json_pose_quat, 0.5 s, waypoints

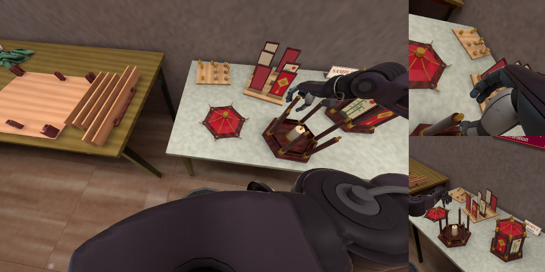R 371 -404 246, 1 2 -100, 99 17 2, 34, tips 13 16 105, 20 62 105, 6 63 105, -8 34 55, -18 33 50. Base. Camera 113 -17 628, 46 -10 -88, -21 -98 0
{"arm": {"position": [0.371, -0.404, 0.246], "rotation": [0.000, -0.644, -0.765, -0.012], "gripper": 0.034, "thumb": [0.013, 0.016, 0.105], "index": [0.020, 0.062, 0.105], "middle": [0.006, 0.063, 0.105], "ring": [-0.008, 0.034, 0.055], "little": [-0.018, 0.033, 0.050]}, "base": [0.000, 0.000, 0.000]}

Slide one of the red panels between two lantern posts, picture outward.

{"arm": {"position": [0.374, -0.405, 0.244], "rotation": [0.002, -0.644, -0.765, -0.012], "thumb": [0.012, 0.015, 0.105]}, "base": [0.049, -0.020, -0.005]}
